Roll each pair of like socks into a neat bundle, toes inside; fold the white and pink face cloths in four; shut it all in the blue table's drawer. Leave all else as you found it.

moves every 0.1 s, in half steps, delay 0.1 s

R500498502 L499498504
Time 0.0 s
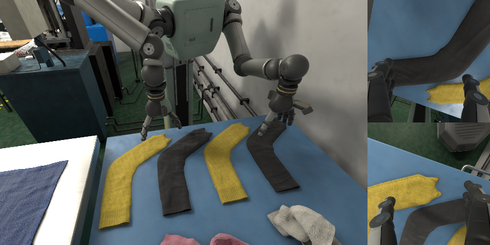C538 R473619390500600499583500556126t500425645i523574647m500574647r477574647e418504415 L582615388500600499417500444126t500576645i523426647m500426647r477426647e570589473

E490496
E466485
E433471
E401457
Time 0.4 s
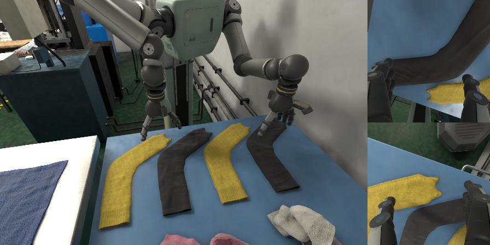C538 R473619390500600500583500556126t500425645i523574647m500574647r477574647e418504415 L582615388500600499417500444126t500576645i523426647m500426647r477426647e570589473

E381449
E376447
E388452
L501498502 E417465
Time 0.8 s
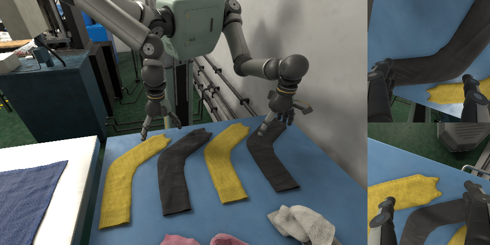C538 R473619390500600500583500556126t500425645i523574647m500574647r477574647e418504415 L582615388500600499417500444126t500576645i523426647m500426647r477426647e570589473

hold
hold
hold
hold
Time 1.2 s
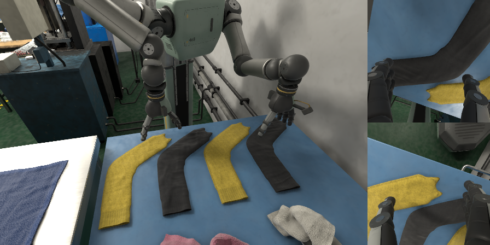C538 R473619390500600500583500556126t500425645i523574647m500574647r477574647e418504415 L582615388500600499417500444126t500576645i523426647m500426647r477426647e570589473

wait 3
R501496504 L501496504
R501490504e503492498 L501490504e500488497
R500478503e503482498 L501480504e500478497
R500468503e505470496 L500468503e500466497
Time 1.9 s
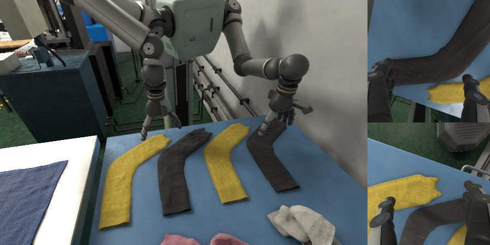C538 R473618390500600500583500556126t500425645i523574647m500574647r477574647e417502415 L582614388500600499417500444126t500576645i523426647m500426647r477426647e570587473

R500460503e503462498 L500458503e500458497
R501450502e503458500 L501450502e499452496
R500450503e502458499 L501452504e499454496
R501454504e503458498 L501454504e500454497
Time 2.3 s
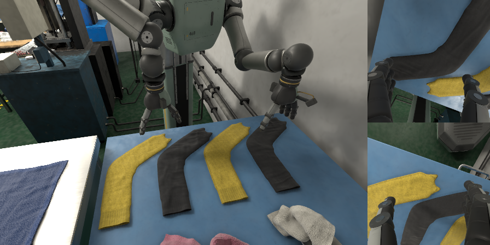C538 R473609390500600500583500556126t500425645i523574647m500574647r477574647e417493416 L582605388500600499418500443126t500576645i523426647m500426647r477426647e570578473

R500456503e503458498 L500456503e500454497
R501456502e503460498 L500458503e500454497
R501456502e503460498 L500456503e500454497
R500458503e505460496 L501458504e500456497
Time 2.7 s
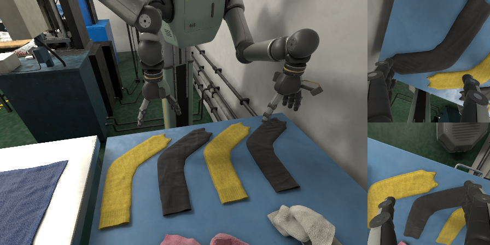C538 R473599390500600500583500556126t500425645i523574647m500574647r477574647e417484416 L582595388500600499417500444126t500576645i523426647m500426647r477426647e570569472

R500458503e505460496 L501460504e500456497
R500456503e503458498 L501458504e500454497
R501456504e503458498 L500454503e500454497
R501460504e505462496 L500458503e500456497
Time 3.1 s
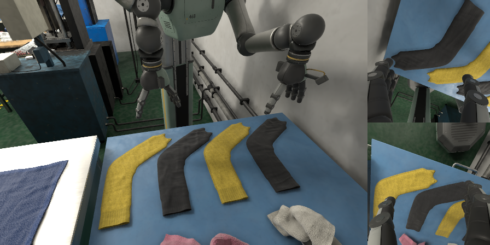C538 R473590390500600500583500556126t500425645i523574647m500574647r477574647e417475416 L582586388500600499417500444126t500576645i523426647m500426647r477426647e571560473

R501460502e505462496 L500460503e500456497
R501458502e505462496 L502460503e499456498
R500458503e505460496 L502460503e499456498
R501460504e503462498 L501460504e499458498
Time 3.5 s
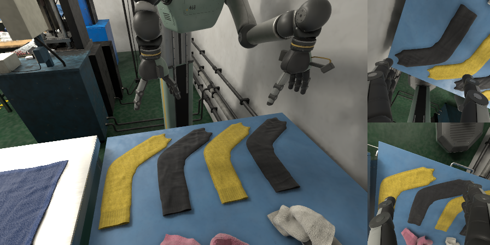C538 R473581390500600500583500556126t500425645i523574647m500574647r477574647e417466416 L582578388500600499418500443126t500576645i523426647m500426647r477426647e570552473

R501460504e503464498 L499460506e500458497
R500458503e503462498 L500458503e500456497
R500460503e505462496 L500460503e500456497
R500464503e505464494 L500466503e500458500
